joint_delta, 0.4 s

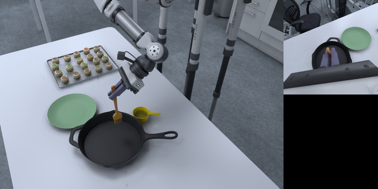R joints -4 109 -107 108 -119 94 -57, 689 359 980, 75 -14 -65, -19 -98 0, 6. Torso joints 663. Base. Camera 923 977 1590, -37 -63 -68, -87 50 0

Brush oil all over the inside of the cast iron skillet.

R479470480304492396361494 B500500500
